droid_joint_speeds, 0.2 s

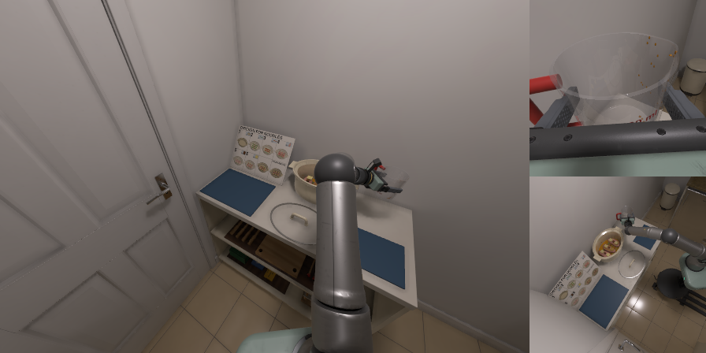R joints 8 52 -29 82 -78 46 -52, 582 -481 223, -1 -97 -26, -100 1 0, 100. Torso joints 566. Base. Head -5 38. Camera 18 142 740, 78 -7 -62, -9 -100 0

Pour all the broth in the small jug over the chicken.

[0.19, 0.41, -0.08, -0.06, -0.07, -0.13, 0.40, 0.18, 0.000, 0.000, 0.000, 0.00, 0.00, 0.00]
